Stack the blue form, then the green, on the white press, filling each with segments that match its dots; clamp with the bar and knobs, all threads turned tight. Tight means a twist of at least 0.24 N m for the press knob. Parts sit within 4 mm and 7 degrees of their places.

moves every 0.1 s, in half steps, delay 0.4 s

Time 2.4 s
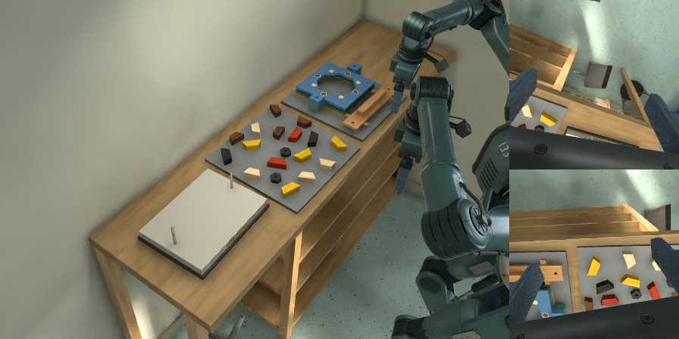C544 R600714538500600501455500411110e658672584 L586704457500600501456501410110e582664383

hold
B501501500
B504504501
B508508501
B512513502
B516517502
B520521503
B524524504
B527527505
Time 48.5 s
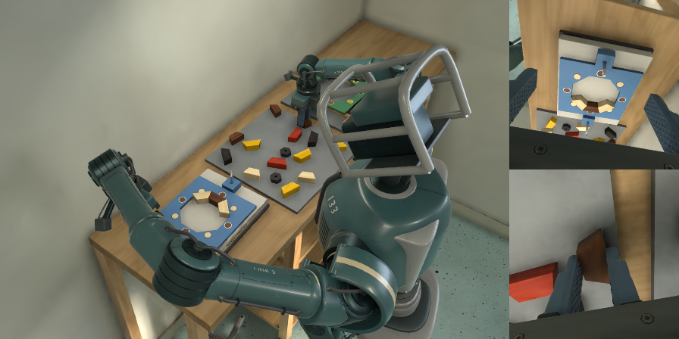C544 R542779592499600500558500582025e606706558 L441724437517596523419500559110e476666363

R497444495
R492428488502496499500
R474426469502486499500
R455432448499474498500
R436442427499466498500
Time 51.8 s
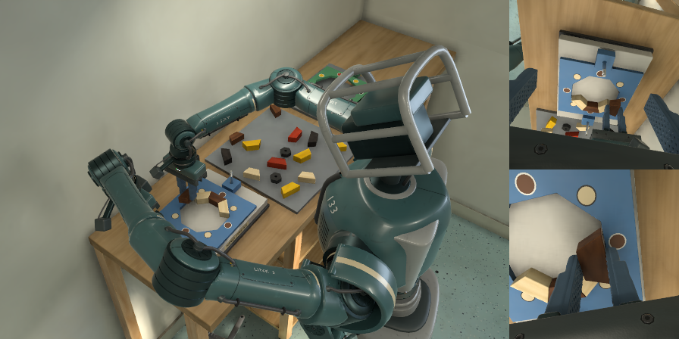C544 R455764493500600500417500556025e521698528 L441724437517596523419500559110e476666363

R504524495500502500500
R502536496
R500538500
R498528504
R497514507
hold
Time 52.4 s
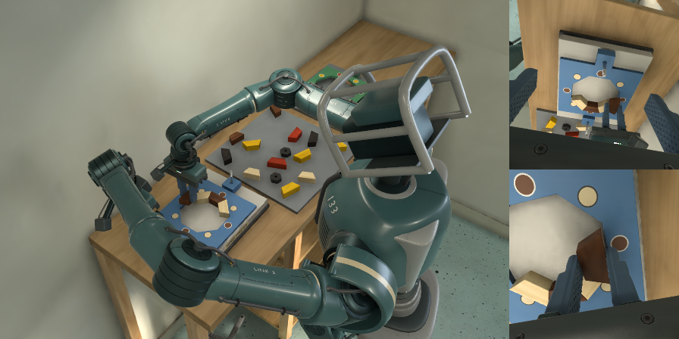C544 R456766493500600500417500556025e521699528 L441724437517596523419500559110e476666363

R499502503
hold
hold
R500500500500500500510
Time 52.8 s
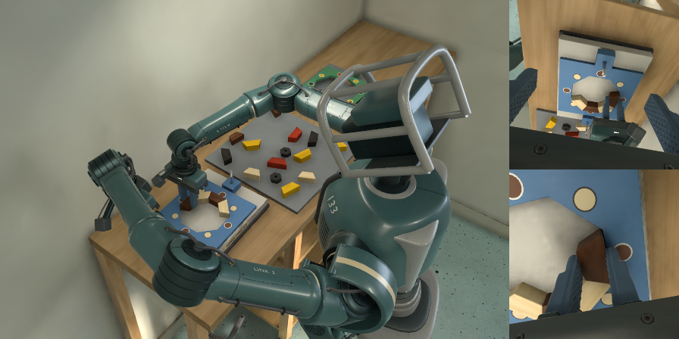C544 R455772493500600500417500556025e520702528 L441724437517596523419500559110e476666363

hold
hold
hold
R500492500
R500480500
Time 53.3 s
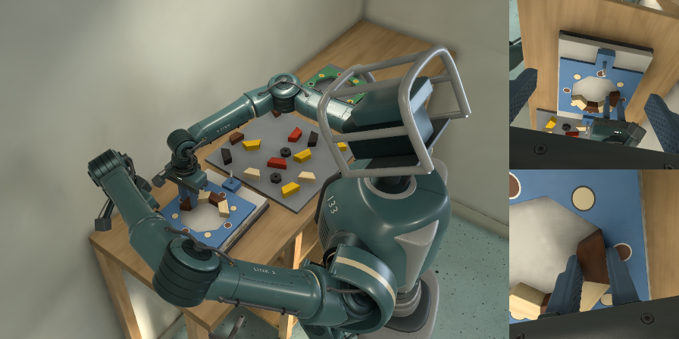C544 R455772494500600500418500557029e520702528 L441724437517596523419500559110e476666363

R500458500
R501432502500502500500
R510418508500510500500
R522424519500518500500
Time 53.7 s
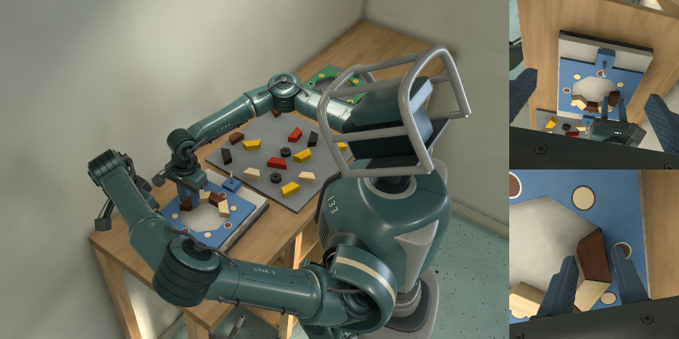C544 R455771494500600500418500557035e520702528 L441724437517596523419500559110e476666363

R539444532500532500500
R555466545500546500500e551468550
R570480556499560498500
R580486564499572498500
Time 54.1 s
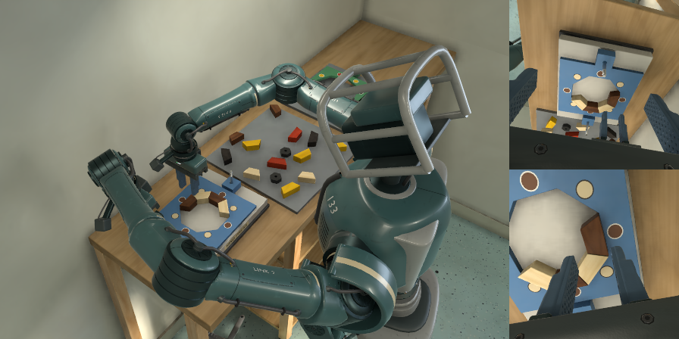C544 R457757495500600500420500561035e522695529 L441724437517596523419500559110e476666363

R583500569501576497500
R588516573502580499500
R586536570502576499500
R580552564499566498500
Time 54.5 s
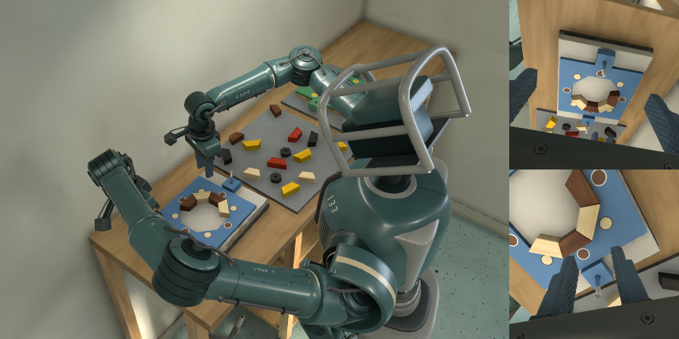C544 R469750505500600500447500585035e533689539 L441724437517596523419500559110e476666363

R567558556499554498500
R555558545500544500500
R539546532502530499500e538514513
R525532522502518499500
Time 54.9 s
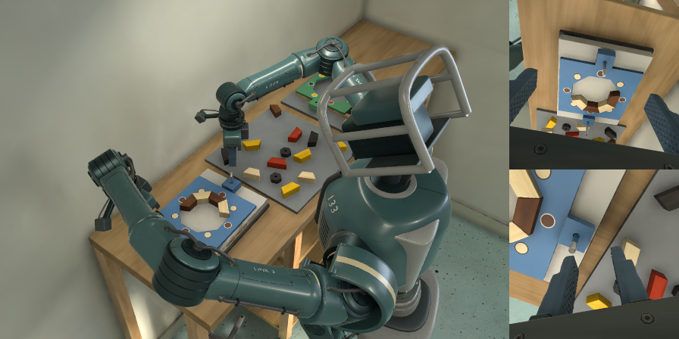C544 R487754519499600500500500600035e552689552 L441724437517596523419500559110e476666363

R512516511500510500500
hold
hold
hold
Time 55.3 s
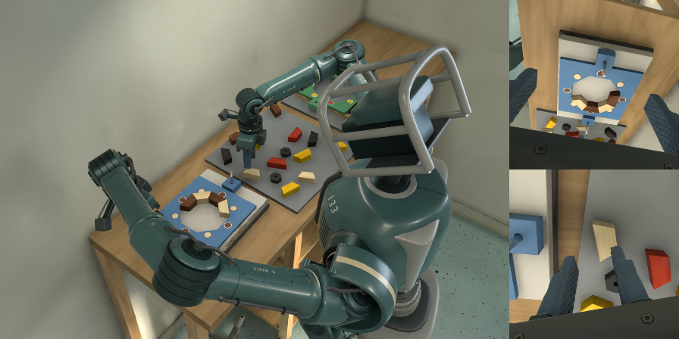C544 R498765528500600500528500596035e564695558 L441724437517596523419500559110e476666363

R501510504
R503524508500498500500
R504542509
R503554508
R501548504
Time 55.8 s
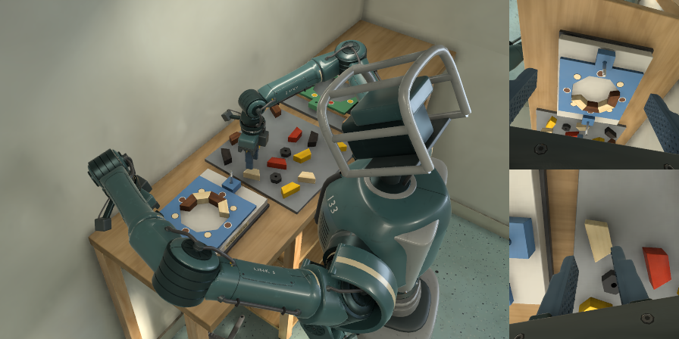C544 R499767529500600500531500595035e566695558 L441724437517596523419500559110e476666363

R501534502
R500518500
R500508500500500500465
hold
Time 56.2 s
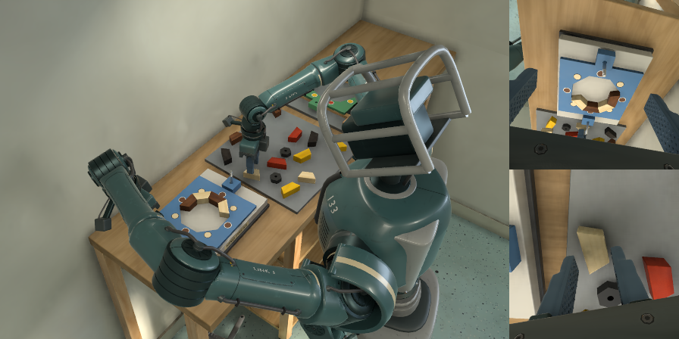C544 R499775531500600500530500595035e566698558 L441724437517596523419500559110e476666363

R500502500
hold
hold
hold
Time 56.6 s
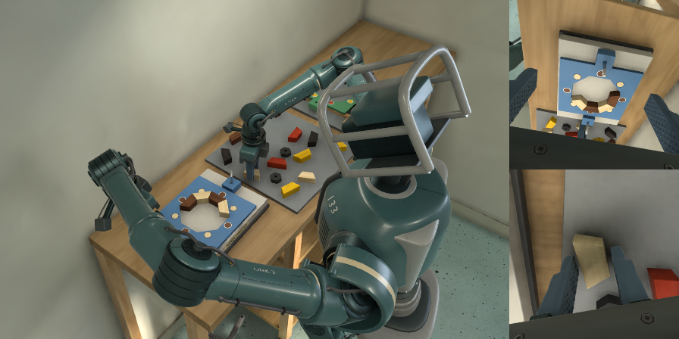C544 R500779531500600500530500595030e565700558 L441724437517596523419500559110e476666363

R500488500
R499470498
R495440496500502500500e507474500
R489416491500506500500e499462496
R472406470502518499500
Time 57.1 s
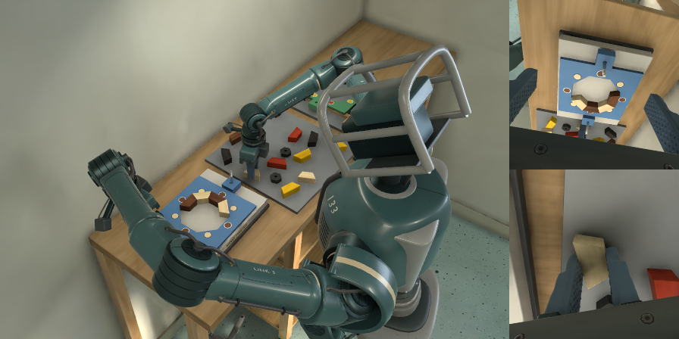C544 R500779531500600500530500595025e565700558 L441724437517596523419500559110e476666363

R453412449501530497500
R434424431499544498500
R421438420500554500500
R416456412500560500500
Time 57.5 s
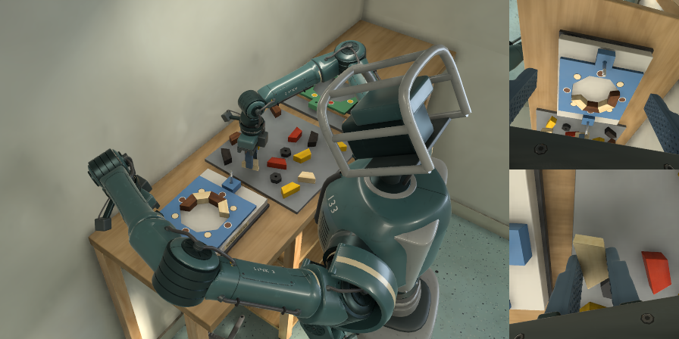C544 R498766529499600500534500594025e566695558 L441724437517596523419500559110e476666363

R411472408500564500500
R410488407500566500500e401482422
R410502407500566500500e404490413
R417524414498558501500
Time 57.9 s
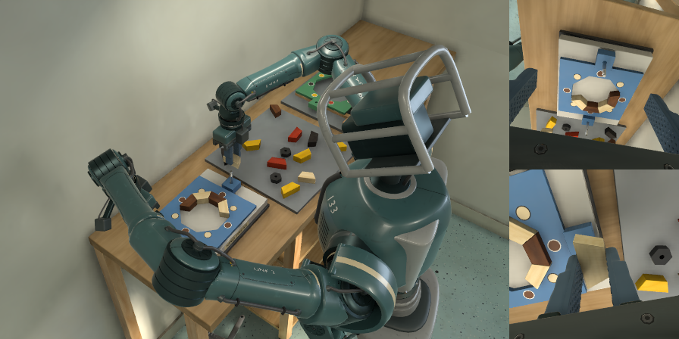C544 R483751515500600501563499578025e551688551 L441724437517596523419500559110e476666363

R428548426498546501500
R446562445501532502500
R462562463501520502500
R478550479499510503500
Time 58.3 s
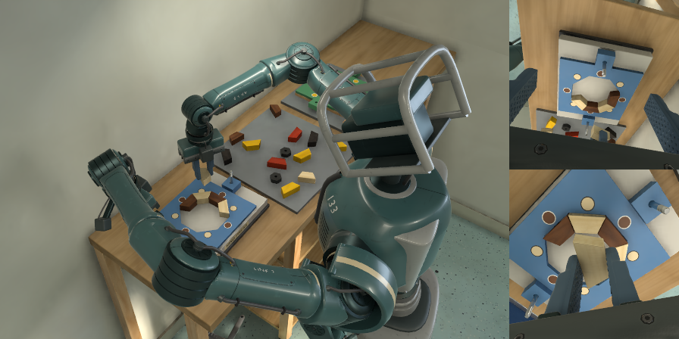C544 R465749495501600500591499541025e530684535 L441724437517596523419500559110e476666363

R490530492498504501500
R497514499
hold
hold
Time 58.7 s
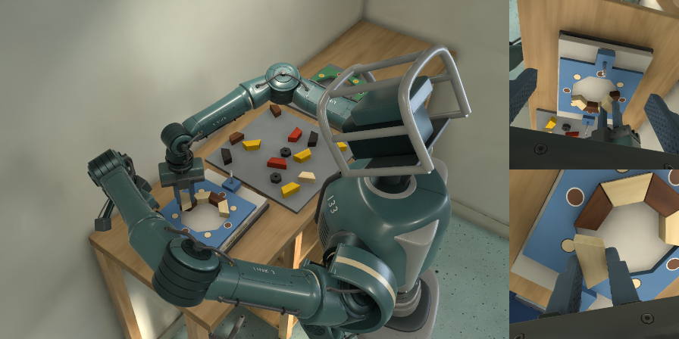C544 R454761484501600500598499520025e518690521 L441724437517596523419500559110e476666363

hold
R503514501500502500500
R504528499
R503538498
R500538500
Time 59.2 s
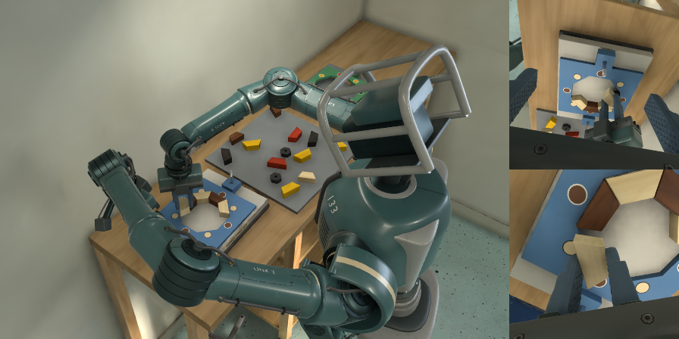C544 R453764483500600500598500520025e517693520 L441724437517596523419500559110e476666363

R497530502
R492516503
R494506502
R498502501
